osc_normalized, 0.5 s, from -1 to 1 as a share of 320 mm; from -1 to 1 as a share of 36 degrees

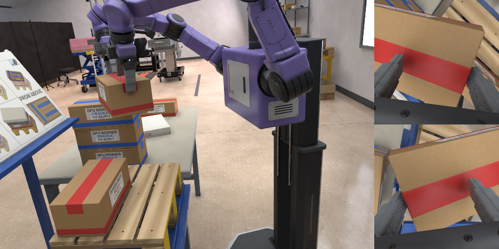R 562 -104 428, -7 34 -94, -18 92 35, 94. L 526 72 428, 7 -34 -94, -19 92 -35, 94. Base. Camera 531 986 565, -19 -93 -32, -97 23 -9

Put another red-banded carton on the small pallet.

[-0.061, 0.290, -0.001, -0.001, 0.010, -0.311, -1.00, 0.029, 0.292, 0.002, 0.003, 0.007, -0.300, -1.00, 0.000, 0.000, 0.000]
